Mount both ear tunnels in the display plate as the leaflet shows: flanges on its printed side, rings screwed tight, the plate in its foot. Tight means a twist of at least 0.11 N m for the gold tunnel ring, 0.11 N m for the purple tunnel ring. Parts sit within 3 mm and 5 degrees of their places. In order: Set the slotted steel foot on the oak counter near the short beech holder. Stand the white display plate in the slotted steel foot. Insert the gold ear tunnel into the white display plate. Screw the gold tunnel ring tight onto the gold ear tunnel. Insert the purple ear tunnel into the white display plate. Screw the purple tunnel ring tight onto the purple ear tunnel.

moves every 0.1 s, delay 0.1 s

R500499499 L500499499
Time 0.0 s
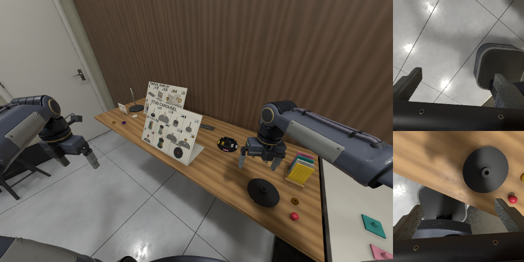C536 R558604334500600500600500492110e582542259 L394600332500600500600500492110e424542260

R500498499 L500497499
R500493499e500494500 L501493499e500494500
R501487498e500486499 L501487499e500486499
R501481498e500480499 L500481498e500480500
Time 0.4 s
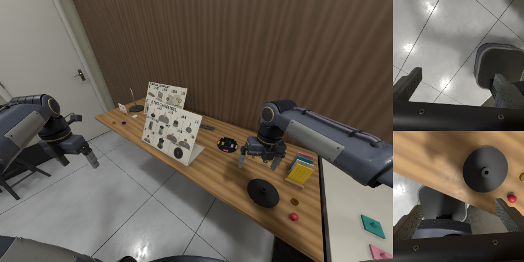C536 R558603334500600500600500492110e582543259 L394600332500600500600500492110e424543260

R500476499e500479500 L500476498e500479500
R500474499e500480500 L501474499e500480500
R500477499e500480500 L500476499e500480500
R500477499e500479500 L500477499e500479500
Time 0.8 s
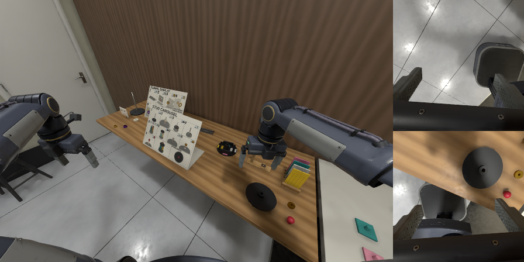C536 R558602334500600500600500492110e582543259 L394598332500600500600500492110e424543260

R501478499e500479500 L501478499e500479500
R501478499e500479500 L501478499e500479500
R500481499e500480500 L500481498e500480500
R500480499e500480500 L500481498e500480500
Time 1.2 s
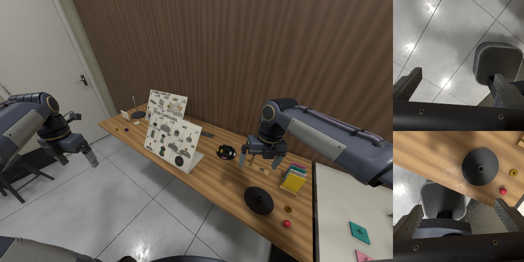C536 R558602334500600500600500492110e581543259 L394598332500600500600500492110e424543260

R500479498e500479500 L500479499e500479500
R501478498e500479499 L501477499e500479500
R501478499e500479500 L501478499e500479500
R500479499e500479500 L500479499e500479500
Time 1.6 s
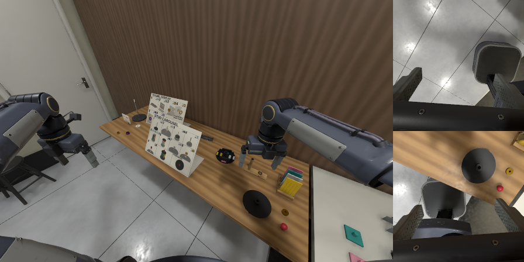C536 R559602334500600500600500492110e582543259 L394598332500600500600500492110e424543260

R500480499e500479500 L500479499e500479500
R500480499e500480500 L500480498e500479500
R501482499e500479500 L501482498e500479499
R501489498e501483500 L501488499e500483500
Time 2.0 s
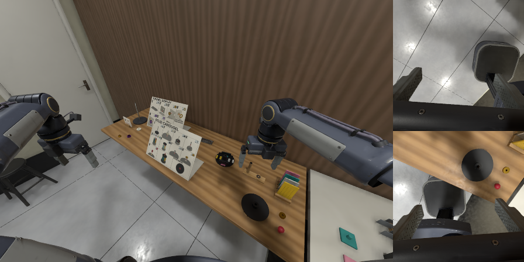C536 R558602334500600500600500492110e581543259 L394599332500600500600500492110e424543260

R500496498 L500495499
hold
hold
R501498499
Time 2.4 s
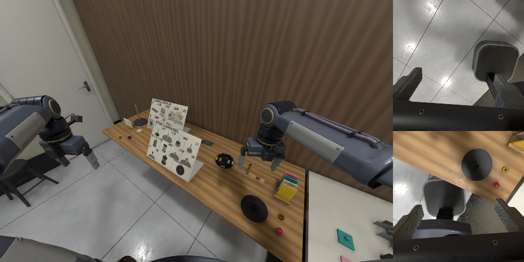C536 R558604334500600500600500492110e582542259 L394600332500600500600500492110e424542260

hold
hold
B502503499
B505507498
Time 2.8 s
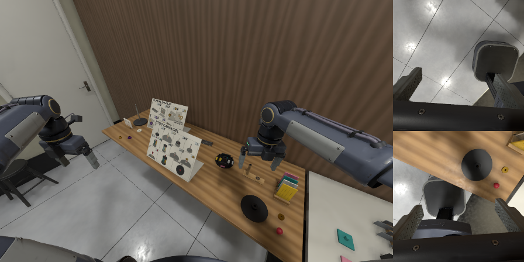C536 R558604334500600500600500492110e582542259 L394600332500600500600500492110e424542260

B508512497
B512517496
B516523494
B518527493
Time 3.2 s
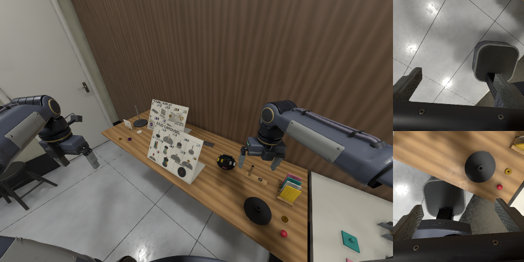C536 R558604334500600500600500492110e582542259 L394600332500600500600500492110e425542259

B522533492
B525537491
B527540489
B530544488
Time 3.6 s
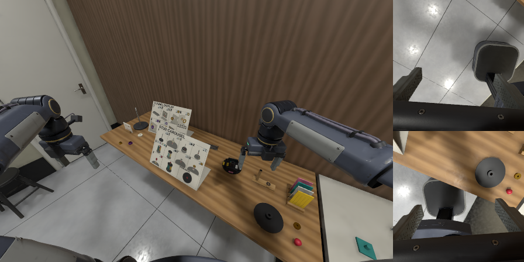C536 R558604334500600500600500492110e584542258 L394600332500600500600500492110e426542258

B532546488
B535550487
B537554486
B538555486
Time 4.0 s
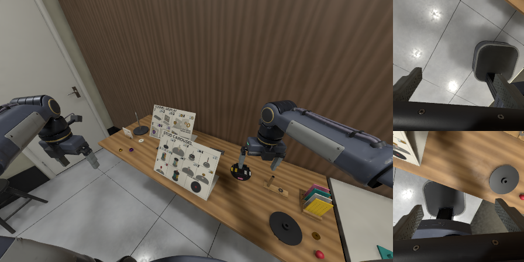C536 R558604334500600500600500492110e584542258 L394600332500600500600500492110e427542258

B540558485
B541560484
B541560484
B542561484
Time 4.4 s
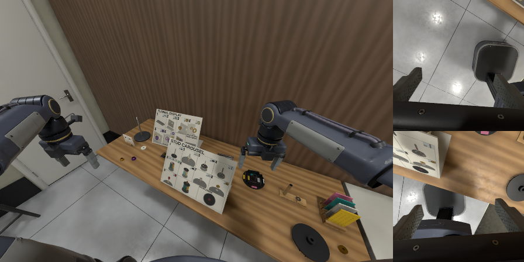C536 R558604334500600500600500492110e585542257 L394600332500600500600500492110e427542257

B542561484
B541560485
B542560485
B541559485
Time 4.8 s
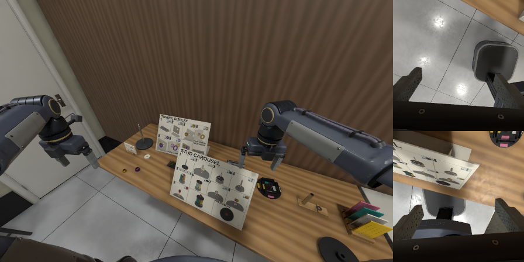C536 R558604334500600500600500492110e585542257 L394600332500600500600500492110e427542257

B540557485
B537554486
B536552486
B534550487
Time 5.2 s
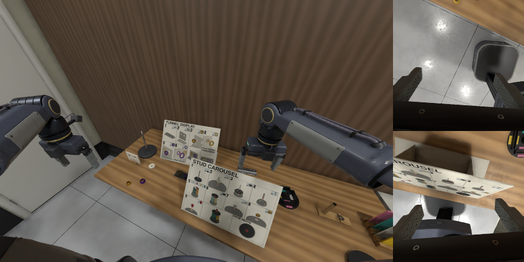C536 R559604334500600500600500492110e584542257 L394600332500600500600500492110e427542257

B532547488
B529543489
B527539490
B523534491
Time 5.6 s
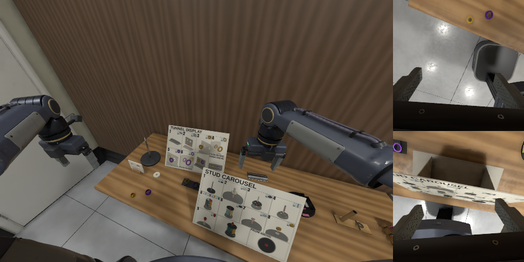C536 R559604334500600500600500492110e584542257 L394600332500600500600500492110e427542258

B521530492
B517525493
B514521495
B510516496
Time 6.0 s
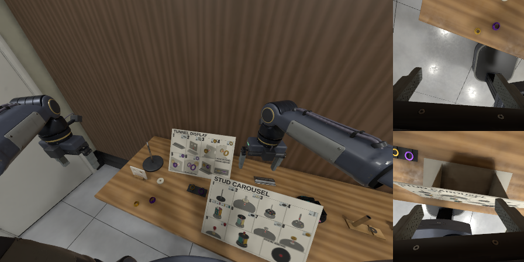C536 R559604334500600500600500492110e583542258 L394600332500600500600500492110e426542258

B507511497
hold
hold
hold
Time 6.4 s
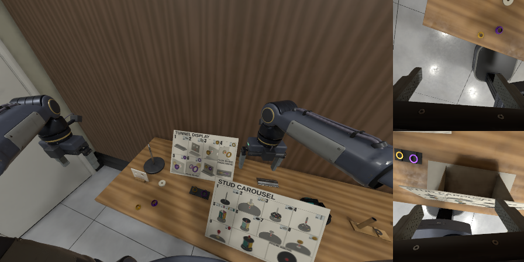C536 R559604334500600500600500492110e582542258 L394600332500600500600500492110e425542259

hold
hold
R508510506500507500470 L503512510500511500470
R518522512500515500500 L507525522500523500500
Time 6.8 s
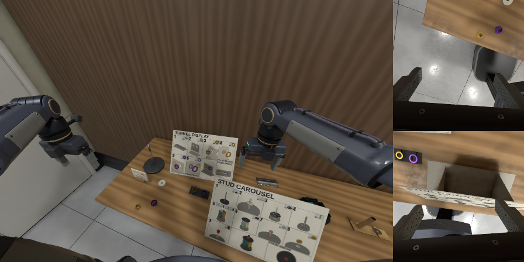C536 R559604334500600500600500491110e582542259 L394601333500600500600500491110e424542260

R527533520500522500500 L511538534500533500500
R532539525500527500500 L512544540500539500500
R535543527501529500500 L512548543501543500500
R535543526501529500500 L513548543501543500500
